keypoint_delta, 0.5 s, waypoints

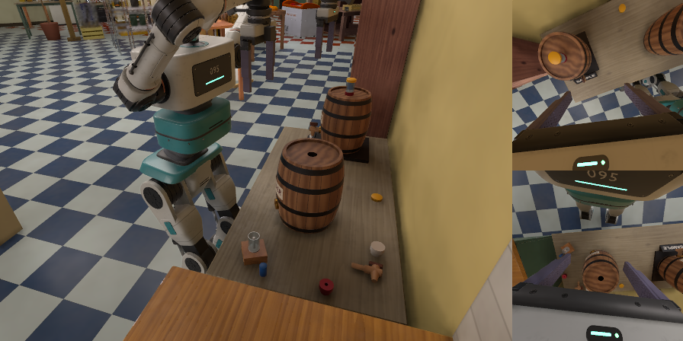R 7 290 952, 0 100 0, 50 0 87, 128. L 281 292 1363, 0 100 0, -50 0 -87, 128. Base. Camera 787, 0 54 84, 100 1 0

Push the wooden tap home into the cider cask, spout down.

R500500501499500500499500500 L499500502500500500500500500 B502500479
